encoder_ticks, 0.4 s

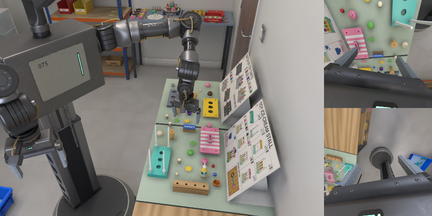R joints 139 36 -126 129 -62 27 -154, 415 -260 436, 0 0 -100, -47 -88 0, 110. L joints 99 55 -124 115 -69 -8 73, 419 413 194, -3 11 -99, -97 -25 0, 110. Torso joints 860. Base. Camera 991 -369 1019, -54 57 -62, 74 67 -2
3629,2454,610,3520,1340,2354,294,110,3174,2670,634,3362,1258,1954,2879,110,860,0,0,2048

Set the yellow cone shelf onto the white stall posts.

3629,2454,610,3519,1340,2354,294,110,3137,2792,610,3255,1284,1925,2724,110,860,0,0,2048
